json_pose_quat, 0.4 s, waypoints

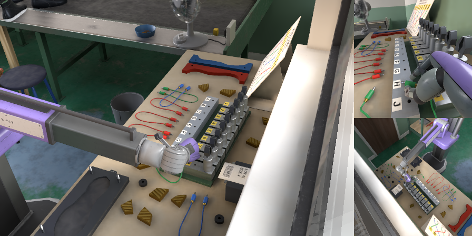R 723 238 66, -55 39 -74, 51 85 7, 4, tips 15 31 122, 16 64 122, 6 36 86, -9 31 78, -18 32 70. Base. Camera 1142 -647 962, -34 71 -61, 92 40 -4
{"arm": {"position": [0.723, 0.238, 0.066], "rotation": [0.338, -0.237, -0.902, -0.129], "gripper": 0.004, "thumb": [0.015, 0.031, 0.122], "index": [0.016, 0.064, 0.122], "middle": [0.006, 0.036, 0.086], "ring": [-0.009, 0.031, 0.078], "little": [-0.018, 0.032, 0.070]}, "base": [0.000, 0.000, 0.000]}

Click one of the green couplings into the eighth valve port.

{"arm": {"position": [0.722, 0.237, 0.056], "rotation": [0.337, -0.238, -0.902, -0.128], "thumb": [0.015, 0.032, 0.122], "index": [0.015, 0.066, 0.123], "middle": [0.006, 0.037, 0.086], "ring": [-0.009, 0.031, 0.077], "little": [-0.018, 0.033, 0.071]}}
